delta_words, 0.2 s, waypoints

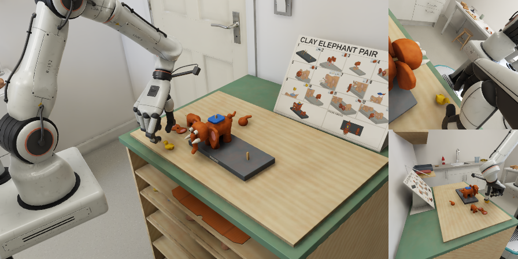R -181 671 1077, 0 100 0, -47 0 -88, 23, tips 23 35 155, 24 98 156, 8 62 105, -14 57 94, -30 55 85. Base. Camera 730, -6 52 85, 99 11 0

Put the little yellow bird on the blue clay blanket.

R away 1 tipaway 0 close 1t500500499i500500500m500500500r500500500l500500500 B500500500
